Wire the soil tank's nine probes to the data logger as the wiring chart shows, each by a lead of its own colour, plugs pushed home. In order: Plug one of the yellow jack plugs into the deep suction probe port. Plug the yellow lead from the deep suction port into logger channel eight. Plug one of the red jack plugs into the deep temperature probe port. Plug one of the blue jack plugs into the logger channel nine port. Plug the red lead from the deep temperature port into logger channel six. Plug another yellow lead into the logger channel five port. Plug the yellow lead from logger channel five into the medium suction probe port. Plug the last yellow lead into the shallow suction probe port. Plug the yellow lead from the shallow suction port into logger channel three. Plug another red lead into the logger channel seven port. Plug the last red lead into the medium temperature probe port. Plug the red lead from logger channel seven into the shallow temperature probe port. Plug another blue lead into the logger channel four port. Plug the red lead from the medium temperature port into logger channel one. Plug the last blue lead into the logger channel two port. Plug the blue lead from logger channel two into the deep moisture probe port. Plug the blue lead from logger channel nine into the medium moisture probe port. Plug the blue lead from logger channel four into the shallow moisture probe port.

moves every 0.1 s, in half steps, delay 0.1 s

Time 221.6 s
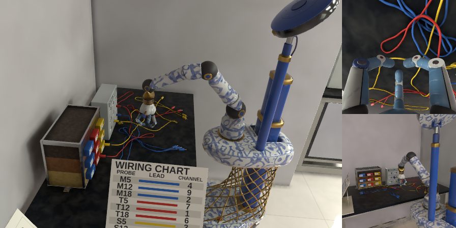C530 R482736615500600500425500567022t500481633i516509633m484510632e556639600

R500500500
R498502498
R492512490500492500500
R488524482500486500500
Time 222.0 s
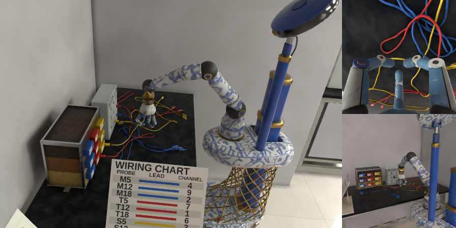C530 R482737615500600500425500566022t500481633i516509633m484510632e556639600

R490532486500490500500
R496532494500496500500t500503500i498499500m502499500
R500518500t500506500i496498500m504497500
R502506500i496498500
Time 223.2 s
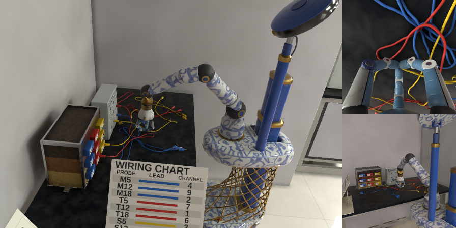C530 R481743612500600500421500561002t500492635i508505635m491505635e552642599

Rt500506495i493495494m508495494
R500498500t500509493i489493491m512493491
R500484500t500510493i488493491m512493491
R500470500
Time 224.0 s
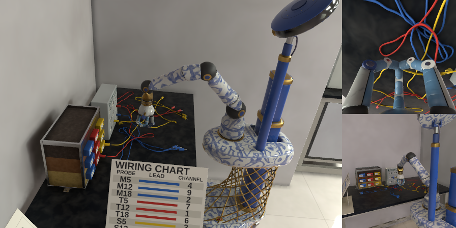C530 R481736612500600500421500561000t500493634i507504633m492505634e555640600

hold
hold
R496478504498500504500
R490454508498498508500
R488438510498496512500
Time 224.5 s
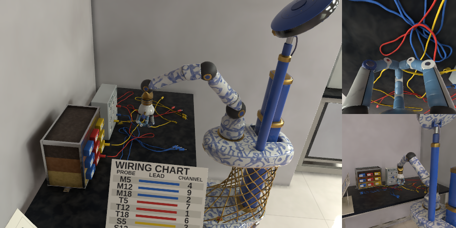C530 R480734613499600499421499561000t500493634i507504633m492505634e556639600

R486432510500496514500
R490428512500494514500
R496426512502494514500
R502424512504492516500
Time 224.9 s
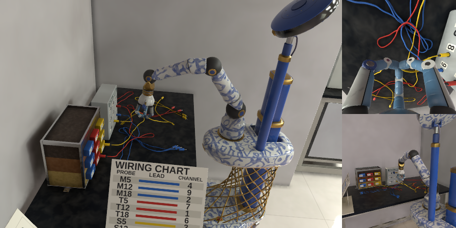C530 R477720615489599499419492559000t500493634i507504633m492505634e562633603

R506424510504490516500
R512424510504488516500
R514426512504488516500
R514434510502490514500
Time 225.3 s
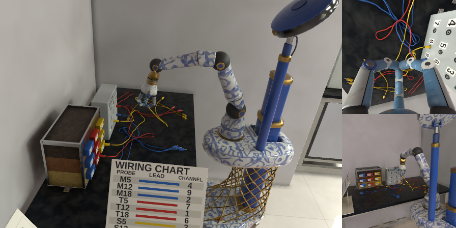C530 R478704617477597500417480552000t500493634i506504633m492505634e572627607

R512450508502492510500
R506472504
hold
hold
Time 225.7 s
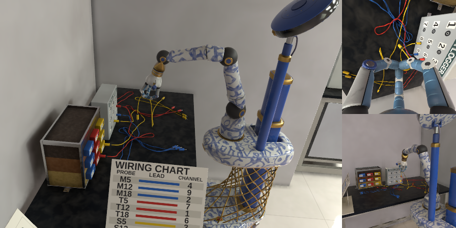C530 R480693619469595500416473547000t500493634i506504633m492505634e581623611

hold
hold
hold
hold
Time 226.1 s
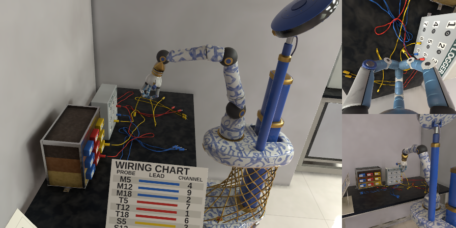C530 R480693619470595501416473547000t500493634i506504633m492505634e580623611

hold
hold
hold
hold
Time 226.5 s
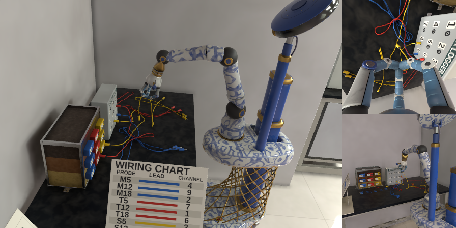C530 R480693619470595501416473547000t500493634i506504633m492505634e580623611

hold
hold
hold
hold
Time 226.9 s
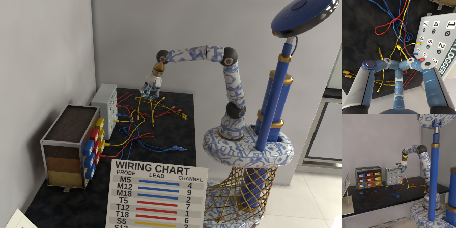C530 R480693619470595501416473547000t500493634i506504633m492505634e580623611

hold
hold
hold
hold
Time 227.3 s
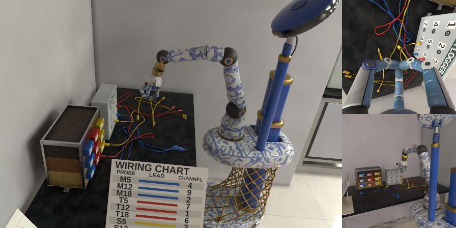C530 R480693619470595501416473547000t500493634i506504633m492505634e580623611

hold
hold
R510500502504490500500
R522502502508480498500
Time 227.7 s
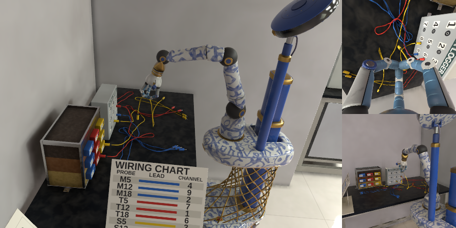C530 R480693619470595501415473546000t500493634i506504633m492505634e581623611

R532502502508472498500
R536502502510468496500
R536502504510468496500
R536502502510466496500
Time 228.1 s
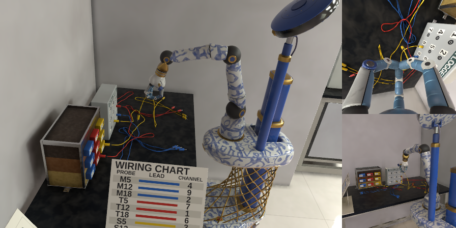C530 R486693619471596501408472528000t500493634i506504633m492505634e586621614

R536502504510466494500
R536502504510468494500
R534504502508468494500
R534506504508468494500
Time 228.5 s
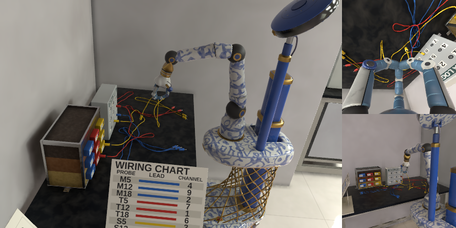C530 R494694619473596501404473503000t500493634i506504633m492505634e592620617

R530510504508468494500
R530512506508468494500
R528516506508470494500
R528518506506470494500
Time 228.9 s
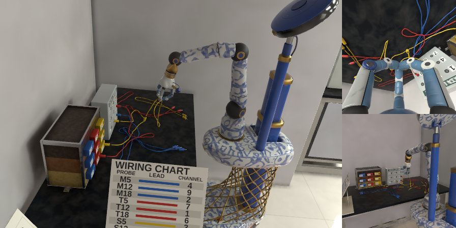C530 R501696620477597501405477478000t500493634i506504633m492505634e596619620

R526520506506470492500
R524522506506472492500
R526528508506472490500
R528534514504472490500
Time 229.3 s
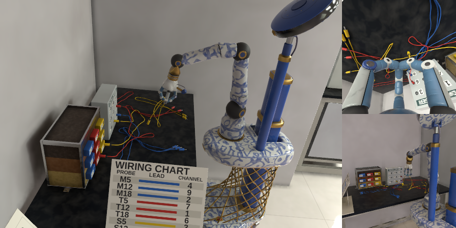C530 R507700621481598500412483456000t500493634i506504633m492505634e598619621

R530542522504478490500
R530548528502486492500
R528548530500492492500
R526550532500498492500
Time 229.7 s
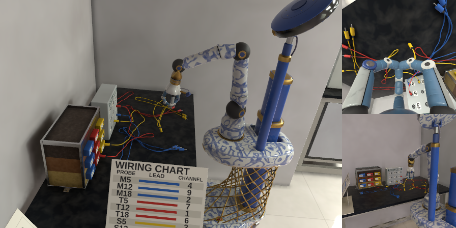C530 R513709625488599500419490442000t500493634i506504633m492504634e598619622

R524548532500500492500
R522548532500500494500
R522546532500500494500
R522546532
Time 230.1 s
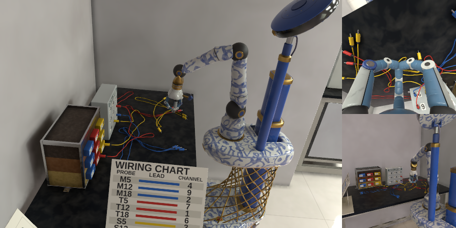C530 R519721633493600499419494441000t500493634i506504633m492504634e594619621

R522546530502500496500
R522546528500500496500
R522544528500500496500
R520542528
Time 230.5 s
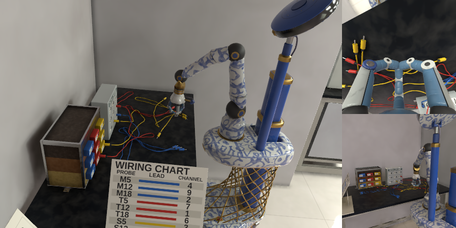C530 R524731640497600499419497441000t500493634i506504633m492504634e589620620

R520544528502500498500
R520544528500500496500
R518540526500500496500
R516532522i490493492
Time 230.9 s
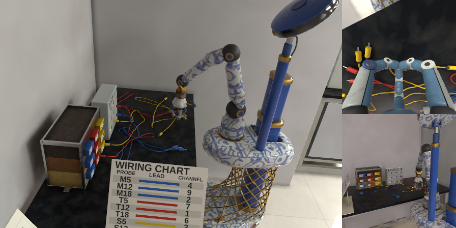C530 R528739645499600499419499441000t500493634i506504633m492504634e584621620

R510518512t500501496i498498495m504498495e484506494
R504506504t500486500i512506500m490506499
Rt500476500i522512500m481511500
Rt500476502i522513502m480512502
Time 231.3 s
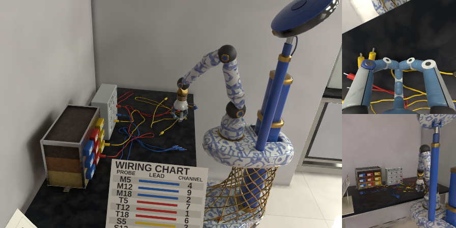C530 R531744648499600500419499441004t500490632i508505632m490505632e581622619

Rt500487500i514508501m487508501
hold
Ri501501500
hold
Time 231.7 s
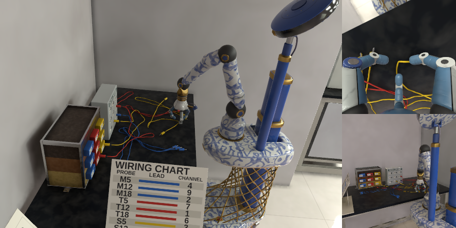C530 R531744648499600500419499441050t500467634i529517634m471517634e581622619

hold
R500498500
R500484500
R500470500
R500458500
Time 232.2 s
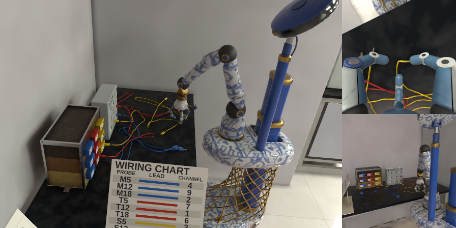C530 R531742648499600500419499441050t500467634i529517634m471517634e584621619

R500456500
R500460502
R502468502
R500482500500500498500
